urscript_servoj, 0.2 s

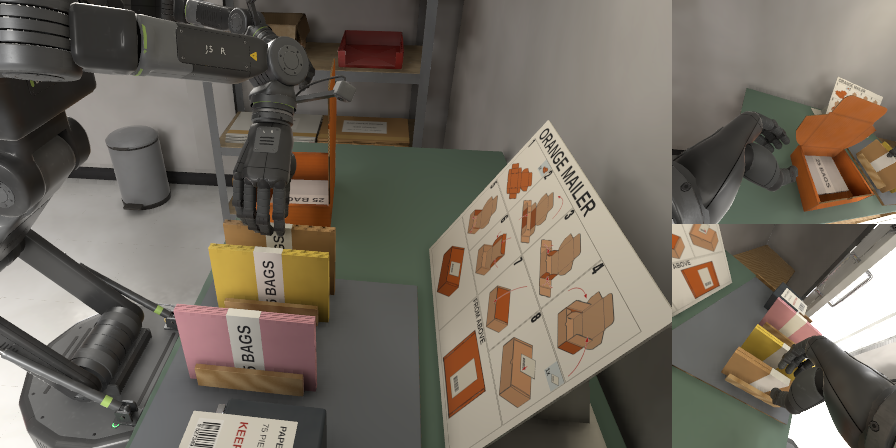R joints 108 25 -119 74 84 -100 135, 559 -267 966, 0 0 -100, -2 -100 0, 31, tips 15 24 124, 21 70 125, 4 70 125, -13 71 122, -28 72 109. L joints 38 77 -42 114 92 -23 55, 486 239 1012, 15 -85 -50, -98 -18 0, 35, tips 15 -21 124, 21 -72 125, 4 -72 125, -12 -73 122, -28 -75 109. Torso joints 292. Base. Camera 703 -861 1370, -8 82 -56, 99 10 1
servoj([1.8764, 0.4430, -2.0686, 1.2995, 1.4588, -1.7394, 2.3618]) # right
rq_move(173) # right
set_thumb([0.015, 0.024, 0.124]) # right
set_index([0.021, 0.070, 0.125]) # right
set_middle([0.004, 0.070, 0.125]) # right
set_ring([-0.013, 0.071, 0.122]) # right
set_little([-0.028, 0.072, 0.109]) # right
servoj([0.6604, 1.3376, -0.7395, 1.9906, 1.6076, -0.4037, 0.9598]) # left
rq_move(161) # left
set_thumb([0.015, -0.021, 0.124]) # left
set_index([0.021, -0.072, 0.125]) # left
set_middle([0.004, -0.072, 0.125]) # left
set_ring([-0.012, -0.073, 0.122]) # left
set_little([-0.028, -0.075, 0.109]) # left
set_torso([0.292])
set_base([0.000, 0.000, 0.0000])

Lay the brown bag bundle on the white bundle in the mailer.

servoj([1.8328, 0.4415, -2.0722, 1.2983, 1.4339, -1.7103, 2.3844]) # right
rq_move(191) # right
set_thumb([0.015, 0.026, 0.124]) # right
set_index([0.021, 0.066, 0.125]) # right
set_middle([0.004, 0.067, 0.125]) # right
set_ring([-0.013, 0.066, 0.122]) # right
set_little([-0.028, 0.068, 0.109]) # right
servoj([0.6598, 1.3395, -0.7392, 1.9923, 1.6082, -0.4022, 0.9599]) # left
rq_move(159) # left
set_thumb([0.015, -0.022, 0.124]) # left
set_little([-0.028, -0.074, 0.109]) # left
set_base([0.000, 0.000, -0.0002])
